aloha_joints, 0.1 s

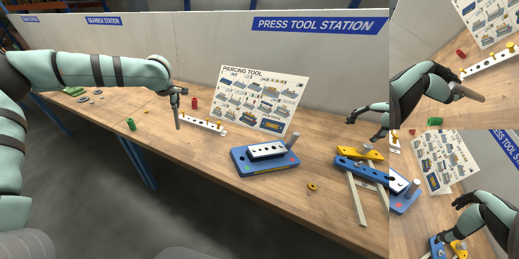R joints 66 87 -45 93 111 -74 30, 557 -390 223, 1 0 -100, 97 26 0, 64, tips 13 1 104, 20 77 105, 5 78 105. L joints 112 69 -99 103 94 -73 94, 576 221 207, 1 0 -100, -99 -16 -1, 12, tips 13 -27 104, 20 -51 105, 5 -52 106. Torso joints 248. Base. Camera 142 21 519, 71 20 -68, 24 -97 -3
[1.952, 1.208, -1.726, 1.801, 1.638, -1.282, 1.642, 0.15, 0.013, -0.027, 0.104, 0.020, -0.051, 0.105, 0.005, -0.052, 0.106, 1.152, 1.519, -0.786, 1.616, 1.945, -1.293, 0.518, 0.80, 0.013, 0.001, 0.104, 0.020, 0.077, 0.105, 0.005, 0.078, 0.105, 0.248, 0.000, 0.000, 0.000]

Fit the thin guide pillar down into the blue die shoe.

[2.010, 1.103, -1.745, 1.826, 1.659, -1.341, 1.801, 0.00, 0.014, -0.045, 0.098, 0.018, -0.043, 0.102, 0.005, -0.043, 0.101, 1.154, 1.521, -0.785, 1.616, 1.947, -1.295, 0.518, 0.80, 0.013, 0.001, 0.104, 0.020, 0.077, 0.105, 0.005, 0.078, 0.105, 0.247, 0.000, 0.000, 0.000]
